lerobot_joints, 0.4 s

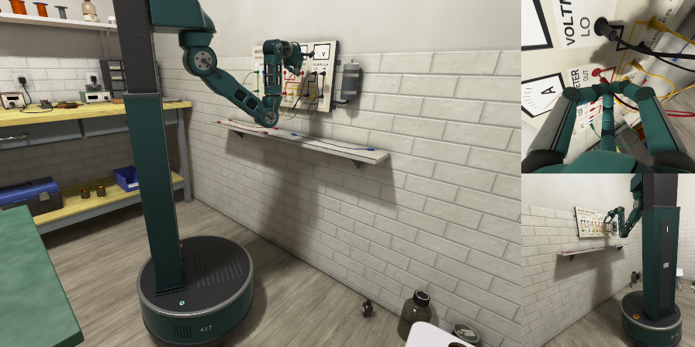R joints -7 46 136 22 -92 -154, 549 175 1117, 55 60 -58, -72 -2 -70, 3, tips 0 -8 151, 10 6 152, -9 5 152. Torso joints 518. Base. Camera -40 -1054 1133, 30 88 -37, 95 -32 1
{"j1.pos": -6.7, "j2.pos": 45.7, "j3.pos": 136.4, "j4.pos": 21.6, "j5.pos": -91.7, "j6.pos": -154.1, "grip.pos": 2, "thumb_x.pos": 0.0, "thumb_y.pos": -7.6, "thumb_z.pos": 151.4, "index_x.pos": 10.0, "index_y.pos": 5.7, "index_z.pos": 152.5, "middle_x.pos": -9.0, "middle_y.pos": 5.2, "middle_z.pos": 152.4, "t1.pos": 517.7, "forward.pos": 0.0, "left.pos": 0.0, "turn_left.pos": 0.0}

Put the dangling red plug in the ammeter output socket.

{"j1.pos": -6.7, "j2.pos": 45.5, "j3.pos": 134.7, "j4.pos": 22.4, "j5.pos": -89.4, "j6.pos": -154.9, "grip.pos": 0, "thumb_x.pos": 0.0, "thumb_y.pos": -4.3, "thumb_z.pos": 149.7, "index_x.pos": 2.6, "index_y.pos": 1.7, "index_z.pos": 148.7, "middle_x.pos": -1.3, "middle_y.pos": 0.5, "middle_z.pos": 148.3, "t1.pos": 517.7, "forward.pos": 0.0, "left.pos": 0.0, "turn_left.pos": 0.0}
